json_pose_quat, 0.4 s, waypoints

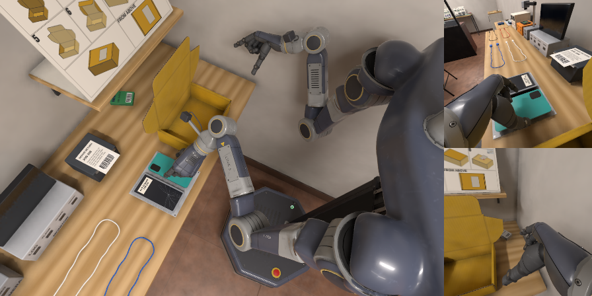R 427 -345 232, 46 39 -80, 78 -60 16, 72, tips 15 -12 123, 15 106 124, 6 44 75, -10 40 67, -21 39 60. L 524 54 62, 48 -4 -87, -8 -100 0, 45, tips 15 -5 125, 15 -88 126, 6 -43 74, -10 -40 65, -22 -39 59. Base. Camera 340 335 889, 6 -44 -90, -93 -35 11
{"right": {"position": [0.427, -0.345, 0.232], "rotation": [0.069, -0.839, -0.440, -0.311], "gripper": 0.072, "thumb": [0.015, -0.012, 0.123], "index": [0.015, 0.106, 0.124], "middle": [0.006, 0.044, 0.075], "ring": [-0.010, 0.040, 0.067], "little": [-0.021, 0.039, 0.060]}, "left": {"position": [0.524, 0.054, 0.062], "rotation": [0.009, 0.967, -0.038, 0.250], "gripper": 0.045, "thumb": [0.015, -0.005, 0.125], "index": [0.015, -0.088, 0.126], "middle": [0.006, -0.043, 0.074], "ring": [-0.010, -0.040, 0.065], "little": [-0.022, -0.039, 0.059]}, "base": [0.000, 0.000, 0.000]}

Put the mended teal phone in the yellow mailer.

{"right": {"position": [0.427, -0.344, 0.232], "index": [0.016, 0.106, 0.124], "middle": [0.006, 0.043, 0.075], "ring": [-0.010, 0.040, 0.066]}, "left": {"position": [0.524, 0.054, 0.049], "rotation": [0.011, 0.968, -0.040, 0.249], "gripper": 0.054, "thumb": [0.015, 0.001, 0.124], "index": [0.015, -0.094, 0.125], "middle": [0.006, -0.044, 0.074], "ring": [-0.010, -0.040, 0.066], "little": [-0.021, -0.039, 0.060]}}
